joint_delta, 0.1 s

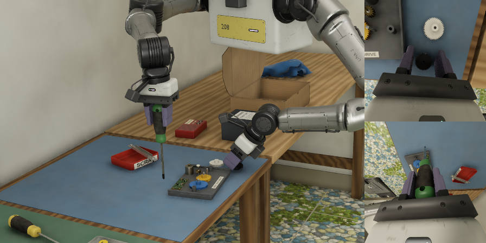R joints 89 -18 -101 43 -81 84 -146, 564 173 234, -4 -2 -100, 46 -89 0, 33. L joints 7 55 -58 129 -142 46 -8, 277 146 29, 21 -57 -80, -94 -34 0, 44. Torso joints 386. Base. Camera 1454 1329 707, -61 -73 -31, -76 65 -5

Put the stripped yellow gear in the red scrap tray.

R500500500500500500500467 L501501501505500504502506 B500500500
